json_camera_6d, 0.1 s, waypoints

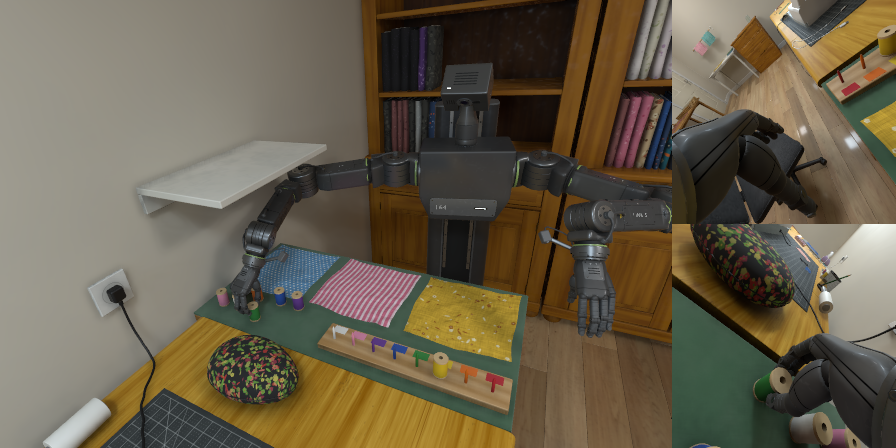R -231 229 998, 9 89 45, -55 42 -72, 23, tips 12 19 105, 20 56 106, 5 55 105, -8 34 49, -18 34 44. L 500 187 753, 9 89 45, 28 -46 84, 81, tips 13 10 103, 18 -89 104, 3 -90 105, -11 -90 102, -24 -88 86. Base. Camera 673, -9 -89 -45
{"right": {"position": [-0.231, 0.229, 0.998], "rotation": [0.833, 0.180, -0.524, -0.546, 0.421, -0.724], "gripper": 0.023, "thumb": [0.012, 0.019, 0.105], "index": [0.020, 0.056, 0.106], "middle": [0.005, 0.055, 0.105], "ring": [-0.008, 0.034, 0.049], "little": [-0.018, 0.034, 0.044]}, "left": {"position": [0.500, 0.187, 0.753], "rotation": [-0.957, -0.050, 0.286, 0.277, -0.458, 0.845], "gripper": 0.081, "thumb": [0.013, 0.010, 0.103], "index": [0.018, -0.089, 0.104], "middle": [0.003, -0.090, 0.105], "ring": [-0.011, -0.090, 0.102], "little": [-0.024, -0.088, 0.086]}, "base": [0.000, 0.000, 0.000]}

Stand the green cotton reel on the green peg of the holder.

{"right": {"position": [-0.233, 0.211, 0.988], "rotation": [0.841, 0.171, -0.513, -0.533, 0.425, -0.732], "gripper": 0.009, "thumb": [0.014, 0.033, 0.102], "index": [0.019, 0.048, 0.104], "middle": [0.005, 0.049, 0.104], "ring": [-0.009, 0.035, 0.048], "little": [-0.018, 0.034, 0.043]}, "left": {"position": [0.500, 0.187, 0.753], "rotation": [-0.957, -0.050, 0.286, 0.276, -0.457, 0.845], "gripper": 0.081, "thumb": [0.013, 0.010, 0.103], "index": [0.018, -0.089, 0.104], "middle": [0.003, -0.090, 0.105], "ring": [-0.011, -0.090, 0.102], "little": [-0.024, -0.088, 0.086]}, "base": [0.000, 0.000, 0.001]}
